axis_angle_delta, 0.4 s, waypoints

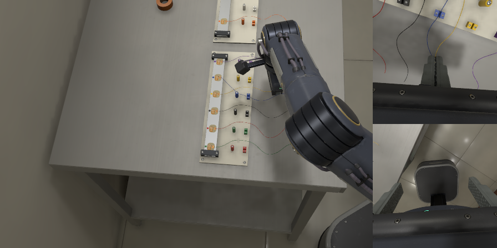R 445 -11 1065, 0 0 -100, 0 -100 0, 110. L 529 243 879, -1 -2 -100, 92 -39 0, 1. Camera 98 609 1898, 41 -11 -90, -48 -87 -12

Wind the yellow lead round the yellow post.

right position: 0.0 0.0 0.0; rotation: 0.82 -0.56 0.06 0.1
left position: 7.2 -3.1 0.2; rotation: -0.04 0.03 1.00 21.5; gripper: 0.5
